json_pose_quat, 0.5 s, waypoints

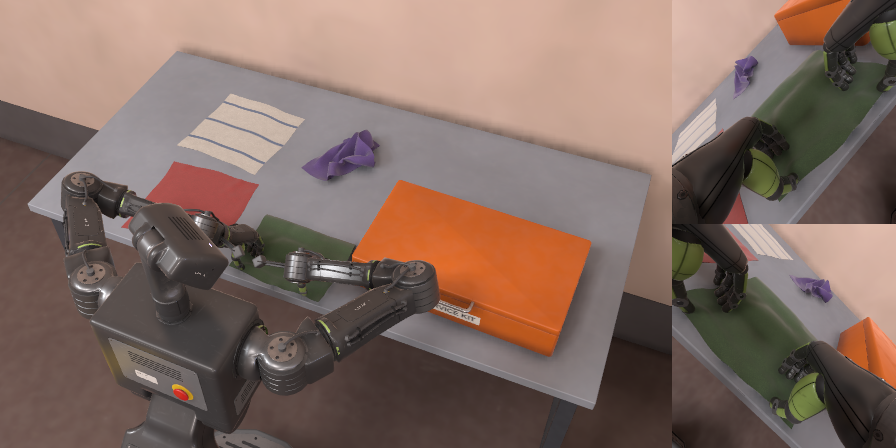R 422 -65 15, 0 2 -100, 98 21 0, 36, tips 14 21 124, 21 72 126, 4 72 125, -13 73 122, -27 75 109. L 432 107 15, -1 -4 -100, -95 30 -1, 36, tips 15 -21 124, 21 -72 125, 4 -72 125, -12 -73 122, -28 -75 109. Base. Camera -629 -660 1562, 61 29 -74, 41 -91 -2
{"right": {"position": [0.422, -0.065, 0.015], "rotation": [0.006, -0.628, -0.778, -0.005], "gripper": 0.036, "thumb": [0.014, 0.021, 0.124], "index": [0.021, 0.072, 0.126], "middle": [0.004, 0.072, 0.125], "ring": [-0.013, 0.073, 0.122], "little": [-0.027, 0.075, 0.109]}, "left": {"position": [0.432, 0.107, 0.015], "rotation": [0.014, 0.591, -0.806, 0.014], "gripper": 0.036, "thumb": [0.015, -0.021, 0.124], "index": [0.021, -0.072, 0.125], "middle": [0.004, -0.072, 0.125], "ring": [-0.012, -0.073, 0.122], "little": [-0.028, -0.075, 0.109]}, "base": [0.000, 0.000, 0.000]}

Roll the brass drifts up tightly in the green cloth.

{"right": {"position": [0.424, -0.065, 0.012], "rotation": [0.007, -0.628, -0.778, -0.004], "gripper": 0.024, "thumb": [0.015, 0.026, 0.124], "index": [0.021, 0.064, 0.126], "middle": [0.004, 0.065, 0.125], "ring": [-0.013, 0.066, 0.122], "little": [-0.027, 0.068, 0.109]}, "left": {"position": [0.435, 0.106, 0.012], "rotation": [0.014, 0.592, -0.806, 0.013], "gripper": 0.024, "thumb": [0.015, -0.028, 0.125], "index": [0.021, -0.066, 0.125], "middle": [0.004, -0.065, 0.125], "ring": [-0.012, -0.065, 0.122], "little": [-0.028, -0.067, 0.109]}}
